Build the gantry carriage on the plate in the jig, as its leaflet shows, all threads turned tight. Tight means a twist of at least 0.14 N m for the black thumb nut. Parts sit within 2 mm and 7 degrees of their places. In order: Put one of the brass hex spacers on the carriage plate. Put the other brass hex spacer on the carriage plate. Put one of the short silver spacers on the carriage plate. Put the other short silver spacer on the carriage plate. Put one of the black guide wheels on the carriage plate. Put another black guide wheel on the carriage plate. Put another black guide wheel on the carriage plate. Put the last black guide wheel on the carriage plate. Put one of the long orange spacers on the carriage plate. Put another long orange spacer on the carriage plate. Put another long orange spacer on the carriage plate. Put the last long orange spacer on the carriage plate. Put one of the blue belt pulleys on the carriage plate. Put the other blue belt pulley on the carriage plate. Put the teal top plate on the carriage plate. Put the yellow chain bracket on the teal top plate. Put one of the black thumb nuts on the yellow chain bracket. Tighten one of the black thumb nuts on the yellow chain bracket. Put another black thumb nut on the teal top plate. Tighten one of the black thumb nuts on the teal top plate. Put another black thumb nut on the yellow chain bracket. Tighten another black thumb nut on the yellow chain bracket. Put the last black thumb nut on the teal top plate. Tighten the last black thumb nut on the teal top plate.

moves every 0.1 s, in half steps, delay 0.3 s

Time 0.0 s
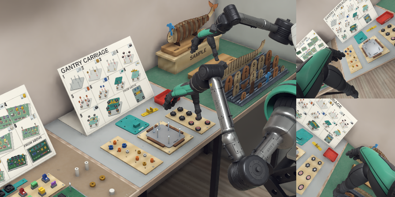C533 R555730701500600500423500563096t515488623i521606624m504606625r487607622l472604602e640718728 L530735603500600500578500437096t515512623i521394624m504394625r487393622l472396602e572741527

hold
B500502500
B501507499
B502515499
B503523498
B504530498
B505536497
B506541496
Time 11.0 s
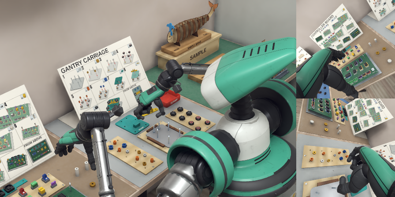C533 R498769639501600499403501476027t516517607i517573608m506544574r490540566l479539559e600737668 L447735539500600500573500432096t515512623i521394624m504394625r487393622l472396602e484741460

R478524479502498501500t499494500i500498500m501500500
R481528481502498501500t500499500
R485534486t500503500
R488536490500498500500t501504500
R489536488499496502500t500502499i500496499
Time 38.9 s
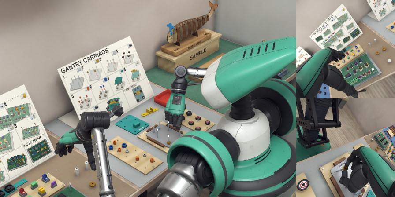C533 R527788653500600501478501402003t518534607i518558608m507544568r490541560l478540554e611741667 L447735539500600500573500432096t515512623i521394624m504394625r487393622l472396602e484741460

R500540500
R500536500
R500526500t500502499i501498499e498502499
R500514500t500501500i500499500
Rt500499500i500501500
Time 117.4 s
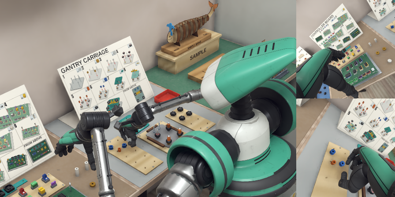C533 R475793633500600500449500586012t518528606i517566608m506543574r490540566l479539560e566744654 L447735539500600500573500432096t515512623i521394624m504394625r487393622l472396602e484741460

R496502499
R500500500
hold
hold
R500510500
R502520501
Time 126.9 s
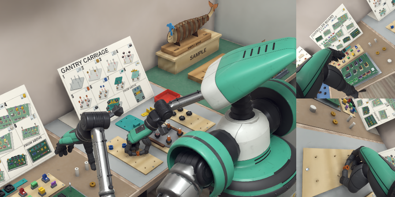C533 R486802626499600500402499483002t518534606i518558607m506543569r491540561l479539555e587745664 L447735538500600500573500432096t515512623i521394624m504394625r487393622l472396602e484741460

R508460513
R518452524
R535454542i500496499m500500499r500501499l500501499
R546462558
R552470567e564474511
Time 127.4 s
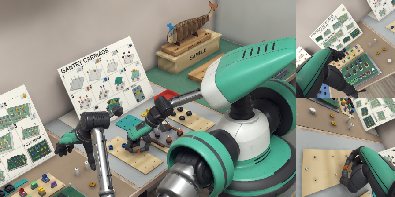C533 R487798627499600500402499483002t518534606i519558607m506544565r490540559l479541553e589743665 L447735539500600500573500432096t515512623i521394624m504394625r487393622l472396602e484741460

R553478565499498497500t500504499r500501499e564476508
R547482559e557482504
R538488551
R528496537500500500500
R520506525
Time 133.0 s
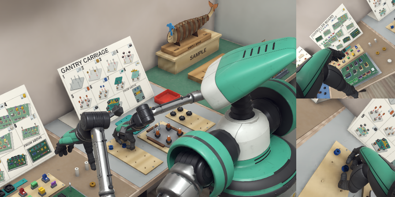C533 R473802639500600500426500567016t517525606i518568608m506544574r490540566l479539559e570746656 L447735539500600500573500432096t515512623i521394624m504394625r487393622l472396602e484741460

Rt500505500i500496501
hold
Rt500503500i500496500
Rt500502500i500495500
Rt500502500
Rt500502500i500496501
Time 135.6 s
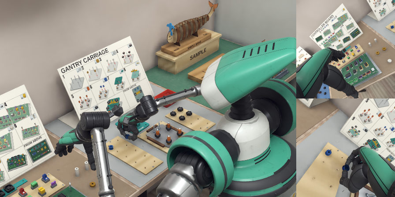C533 R478792643500600501429499570005t517533606i518560608m507545564r490542558l479541552e575742660 L447735538500600500573500432096t515512623i521394624m504394625r487393622l472396602e484741460

R573498557501518498500
R567500551501514498500
R555504543498510499500
R540506531498506499500
R527508520
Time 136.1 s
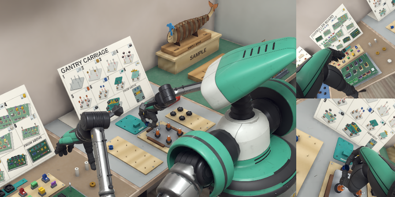C533 R498788659499600501441499581005t517533606i518560608m507545564r490542558l478541552e594739667 L447735539500600500573500432096t515512623i521394624m504394625r487393622l472396602e484741460

R512506510
hold
R500500500
hold
hold
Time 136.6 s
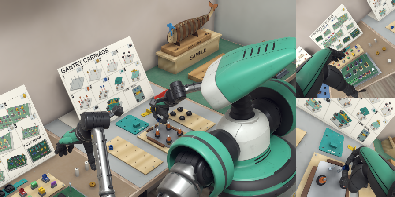C533 R508790666500600500445500584005t517533606i518560608m507545564r490542558l478541552e605739668 L447735539500600500573500432096t515512623i521394624m504394625r487393622l472396602e484741460

R502506501
R502512501
R502522501
R502528501
R500530500
R500526500t501502500i501496498r500501499
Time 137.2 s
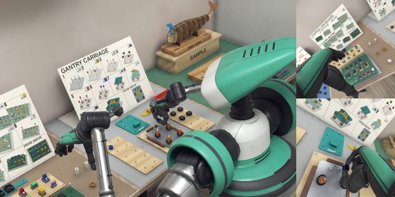C533 R508792667500600500445500584005t517533606i518560608m507545564r490542558l478541552e605739667 L447735539500600500573500432096t515512623i521394624m504394625r487393622l472396602e484741460

R500516500t500501500i500499499r500500499
Rt500499500i500501500r500499500
Rt500499500i500502500r500500501
Rt500498500i500503500
Rt500497501i500503500
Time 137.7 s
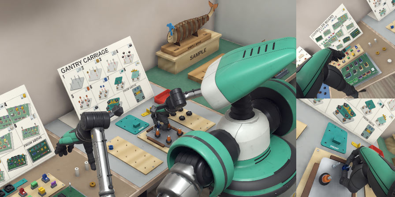C533 R508798667500600500445500584005t518532607i518560608m507545564r490542557l478541552e605742667 L447735539500600500573500432096t515512623i521394624m504394625r487393622l472396602e484741460

Rt499494501i499506500m500500502r500500501l500499501
Rt499495500i499506500m500499505r500500503l500499504
Rm500500506r500500504l500499503
Rt500499499m500500506l500500503
Rm500500505r500500502
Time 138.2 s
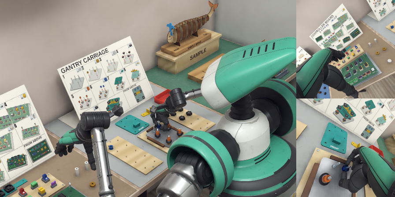C533 R508798667500600500445500584013t517527607i518566608m507544566r490542559l478541553e605742667 L447735539500600500573500432096t515512623i521394624m504394625r487393622l472396602e484741460

Rr500500502l500500502
Rr500500502
hold
Rr500499501l501500501
R500496500r500499501
R500482500
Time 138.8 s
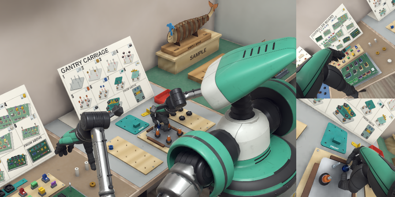C533 R508798667500600500445500584016t517525606i517569608m507544574r490542564l478540558e605742667 L447735539500600500573500432096t515512623i521394624m504394625r487393622l472396602e484741460

R498466499r500499501l500499501e498482503
R487452491502498501500e488478504
R470450480500492500500
R445468464500476500500
R425488454500460500500
R417504448500450500500
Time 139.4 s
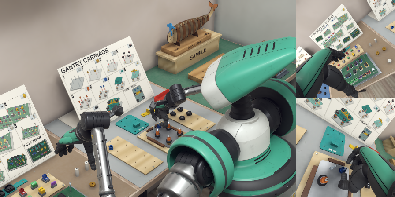C533 R507792666500600501445499583016t517525606i517569608m507544574r490540566l478539559e604739667 L447735539500600500573500432096t515512623i521394624m504394625r487393622l472396602e484741460

R417510448500448500500e443502489
R417514448500446500500e442502486
R417514448499446502500e440504482
R417516448499448502500
R420516450501450503500
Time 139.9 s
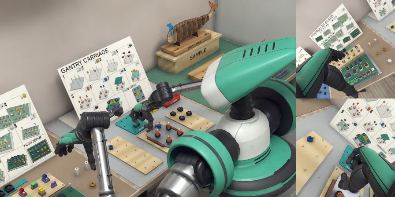C533 R488789654500600500419500558016t517525606i517569608m507544574r490540566l478539559e590739666 L447735539500600500573500432096t515512623i521394624m504394625r487393622l472396602e484741460

R429516456501458503500
R440514463499470502500
R458512473499484502500
R473508483499494502500
R487504491
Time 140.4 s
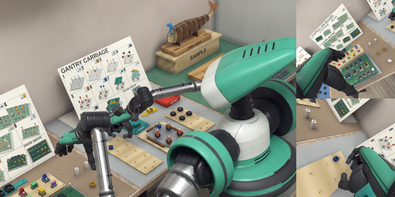C533 R466793641500600501401500516016t517525606i517569608m507544574r490540566l478539559e573741659 L447735539500600500573500432096t515512623i521394624m504394625r487393622l472396602e484741460

hold
hold
hold
R502510501
R502522501
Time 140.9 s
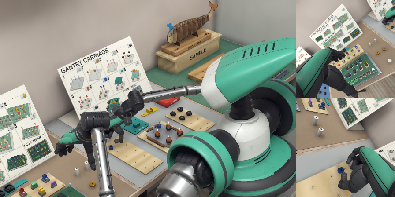C533 R459794636500600500400500508016t517525606i517569608m507544574r490540566l478539559e566742655 L447735539500600500573500432096t515512623i521394624m504394625r487393622l472396602e484741460

R500528500502500501500e499506497
R500528500
R500524500
R502520501
hold
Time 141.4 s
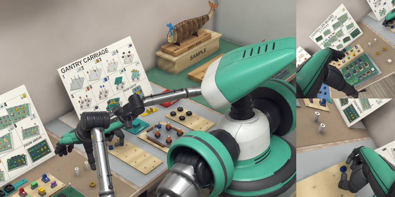C533 R459799636499600501400499508016t517525606i517569608m507544574r490540566l478539559e566743654 L447735539500600500573500432096t515512623i521394624m504394625r487393622l472396602e484741460

hold
Rt500503500i500497500
R500504500t501505500i501495500
hold
Ri500496500
Rt500502500i500496500
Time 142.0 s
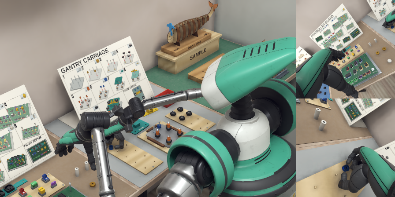C533 R459802636499600501400499508014t517527606i517567607m507544574r490540566l478539559e566745654 L447735538500600500573500432096t515512623i521394624m504394625r487393622l472396602e484741460

Rt500502500i500496501
Rt500503500i500496501
Rt500503500i500496500
R503504499t500500499i500499500
Rt500502498i500498498m500500498r500501498l501500498
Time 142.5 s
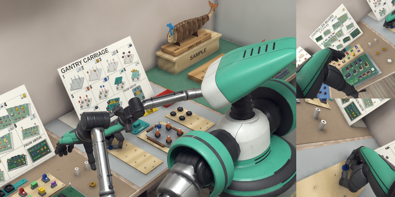C533 R459802636499600501400499509006t517531606i518561607m507544574r490540566l478539559e566745654 L447735538500600500573500432096t515512623i521394624m504394625r487393622l472396602e484741460

Rm500500497r500500497
Rt501503499i501497499m500500497r500500497l501501497
Rm500500497r500500497
Rm500500497r500500497l500500498
Rt500502499i500496499m500500497r500500497l500500498
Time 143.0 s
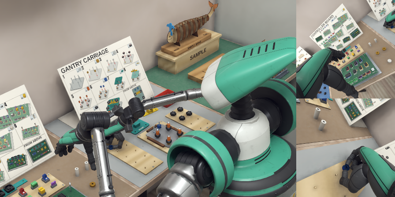C533 R459802636499600501400499509004t518533605i518560607m507544572r490540564l479539558e566745654 L447735538500600500573500432096t515512623i521394624m504394625r487393622l472396602e484741460

R501502498m500500497r500500497l500500498
R501490498
R506478502m500500497r500501498l500501498
R525472514
R548474529500502500500
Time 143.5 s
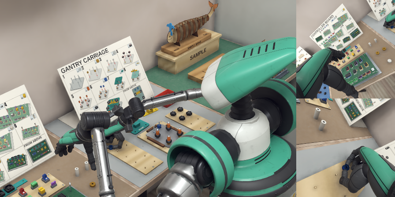C533 R459802636499600501400499509004t518533606i518560608m507544567r490540559l479540554e566745654 L447735538500600500573500432096t515512623i521394624m504394625r487393622l472396602e484741460

R568474539500504500500r500501499
R578476546498508499500e576482540
R584480547498508499500
R584480547501508498500
R584480547501508498500
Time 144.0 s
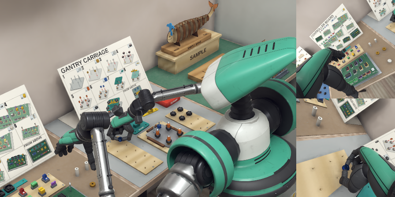C533 R471795643499600501401499511004t518533606i518560608m507544564r490541558l478541552e576743660 L447735539500600500573500432096t515512623i521394624m504394625r487393622l472396602e484741460

R584484547498508499500
R575488542498508499500
R563492536499506497500e563484505
R546498528e547486502
R531502518e532492499
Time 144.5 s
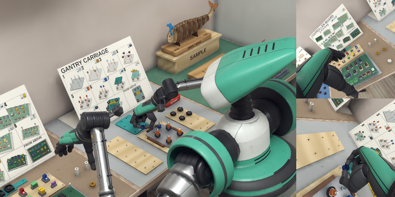C533 R493790656499600501402498519004t518533606i518560608m507544564r490542557l478541552e599739667 L447735539500600500573500432096t515512623i521394624m504394625r487393622l472396602e484741460

R516504508
hold
hold
hold
hold
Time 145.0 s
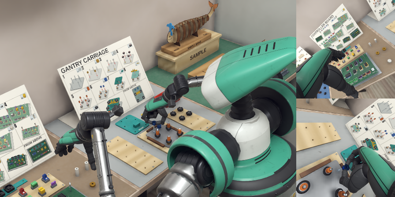C533 R503790661500600501402499521004t518533606i518560608m507544564r490542557l478541552e611736668 L447735539500600500573500432096t515512623i521394624m504394625r487393622l472396602e484741460

hold
R501504498
R501512498
R501522498499502502500t499501500r499501500
R500528500
R500532500
R500526500
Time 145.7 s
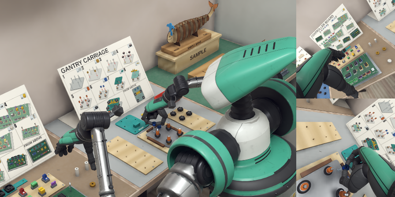C533 R503791661500600501402500521004t518533606i518560608m507544564r490542557l478541552e611737668 L447735539500600500573500432096t515512623i521394624m504394625r487393622l472396602e484741460

Rt500501499i500499499
Rt500500499i500501500
R500500500t500499500i500502500
Rt500497500i499502500
Rt500497500i499503500
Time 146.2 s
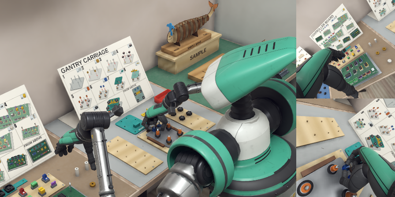C533 R503798661499600500402499521004t517533606i518560608m507544564r490542557l478541552e610739667 L447735539500600500573500432096t515512623i521394624m504394625r487393622l472396602e484741460

Rt500494500i499506500m500500502r500499501l500500501
Rm500499505r501498503l500500503
Ri500504500m500500506r500499503l500499503
Rm500500506l500500503
Ri500501500m499500505r500500502l500500502
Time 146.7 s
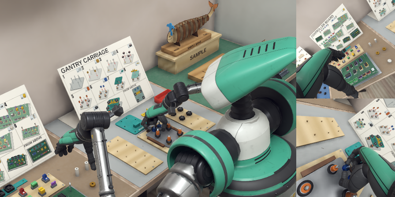C533 R503798661499600500402499521011t517529606i518564608m507544565r490542558l478541553e610739667 L447735539500600500573500432096t515512623i521394624m504394625r487393622l472396602e484741460

Rr500500502
Rr500500502l500500502
Rr500500502
Rr500500502l501500501
R500496500r500500502
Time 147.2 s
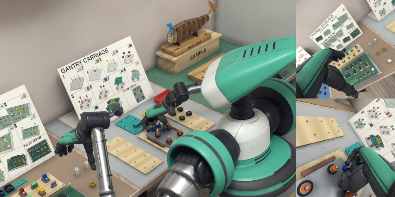C533 R503798661499600500402499521015t518526606i517568608m506543574r490541562l478540557e610739667 L447735539500600500573500432096t515512623i521394624m504394625r487393622l472396602e484741460

R500480500r500500502l501499501
R500460500
R498438503r500499501
R491426506l500499501
R480438513
R471458519e471482505
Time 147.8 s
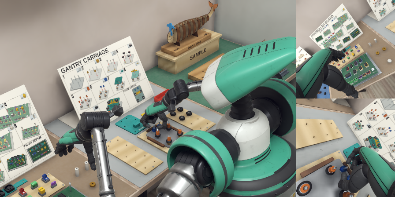C533 R503794661499600501402499521015t518526606i517569608m506543574r490541565l479540559e611738667 L447735539500600500573500432096t515512623i521394624m504394625r487393622l472396602e484741460

R477480516
hold
hold
R503498499
hold
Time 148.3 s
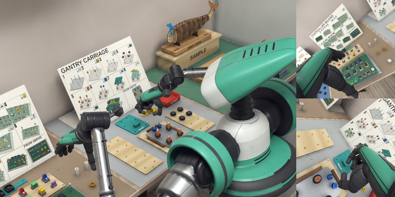C533 R498780664499600500402499521015t518526606i517569608m506543574r490540566l478539560e606734668 L447735539500600500573500432096t515512623i521394624m504394625r487393622l472396602e484741460

hold
Rt500499502i500501502m500500501
Rt500494509i500508511m500501512
Rt502482517i501522517m499510532
Rt499470515i503531513m499539546
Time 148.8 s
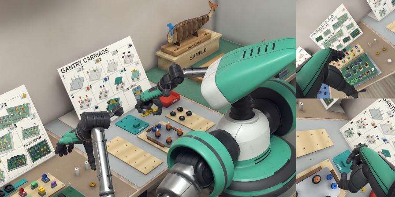C533 R498780664499600500402499521015t518526606i517569608m506543574r490540566l478539560e606733668 L447735539500600500573500432096t515512623i521394624m504394625r487393622l472396602e484741460

Rt499472507i506526504m501559536
Rt498481500i506513499m501544517
Rt498491499i504504499m501524502
Rm501511499
hold
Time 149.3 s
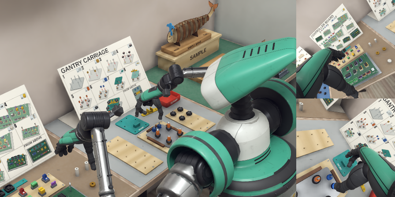C533 R498780664499600500402499521079t517497624i520602625m505579623r490540566l478539560e606733668 L447735539500600500573500432096t515512623i521394624m504394625r487393622l472396602e484741460

R499500502t499508501i500496501m500494500
R495500504500502500500t500514501i500490501m500487500
R492500505t500515501i500487501m500487501
R491500506500504500500t500512500i500489500m500488500
R491500506500504500500t500512500i500490500m500488500
